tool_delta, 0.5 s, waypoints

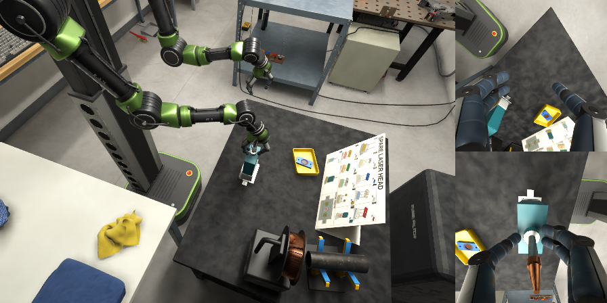R 146 866 585, -4 100 1, -98 -4 20, 32, tips 0 -25 146, 12 24 146, -12 24 147. L 182 800 916, -1 100 -1, 92 1 39, 70, tips 0 44 145, 12 -43 147, -12 -43 147. Base. Camera 1054, 3 83 56, 100 -4 0

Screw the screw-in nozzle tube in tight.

R500500502501500488498t500502500i500500500m500498500 L500500500500500500501t500500500i500500500m500500500 B500500500
